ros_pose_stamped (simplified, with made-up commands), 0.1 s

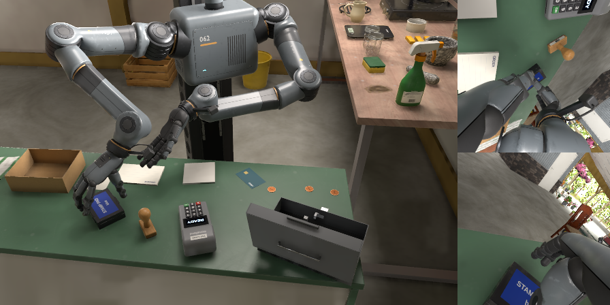R 490 -504 55, 5 -14 -99, 31 -94 15, 95, tips 17 -9 123, 29 103 125, 6 102 124, -18 103 121. L 416 -347 187, 29 -87 41, -13 39 91, 28, tips 58 -103 74, 33 -142 96, 6 -153 101, -22 -144 97. Camera 1315 -459 766, -75 29 -60, 38 92 -3
right_pose: {position: {x: 0.4902, y: -0.5037, z: 0.0549}, orientation: {x: 0.985, y: 0.157, z: 0.012, w: 0.074}}
right_gripper: {position: 0.0955}
right_thumb: {thumb_x: 0.0172, thumb_y: -0.0095, thumb_z: 0.1230}
right_index: {index_x: 0.0287, index_y: 0.1026, index_z: 0.1247}
right_middle: {middle_x: 0.0056, middle_y: 0.1025, middle_z: 0.1244}
right_ring: {ring_x: -0.0176, ring_y: 0.1027, ring_z: 0.1209}
left_pose: {position: {x: 0.4156, y: -0.3466, z: 0.1871}, orientation: {x: 0.537, y: 0.087, z: 0.133, w: 0.828}}
left_gripper: {position: 0.0281}
left_thumb: {thumb_x: 0.0583, thumb_y: -0.1030, thumb_z: 0.0738}
left_index: {index_x: 0.0333, index_y: -0.1424, index_z: 0.0964}
left_middle: {middle_x: 0.0056, middle_y: -0.1528, middle_z: 0.1014}
left_ring: {ring_x: -0.0219, ring_y: -0.1442, ring_z: 0.0971}

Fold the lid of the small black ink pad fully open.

right_pose: {position: {x: 0.4919, y: -0.5039, z: 0.0396}, orientation: {x: 0.991, y: 0.104, z: 0.008, w: 0.080}}
right_gripper: {position: 0.0960}
right_thumb: {thumb_x: 0.0173, thumb_y: -0.0096, thumb_z: 0.1232}
right_index: {index_x: 0.0287, index_y: 0.1033, index_z: 0.1245}
right_middle: {middle_x: 0.0056, middle_y: 0.1024, middle_z: 0.1245}
right_ring: {ring_x: -0.0180, ring_y: 0.1030, ring_z: 0.1214}
left_pose: {position: {x: 0.4156, y: -0.3463, z: 0.1870}, orientation: {x: 0.537, y: 0.087, z: 0.132, w: 0.829}}
left_gripper: {position: 0.0282}
left_thumb: {thumb_x: 0.0587, thumb_y: -0.1030, thumb_z: 0.0745}
left_index: {index_x: 0.0333, index_y: -0.1422, index_z: 0.0959}
left_middle: {middle_x: 0.0056, middle_y: -0.1523, middle_z: 0.1019}
left_ring: {ring_x: -0.0221, ring_y: -0.1443, ring_z: 0.0969}
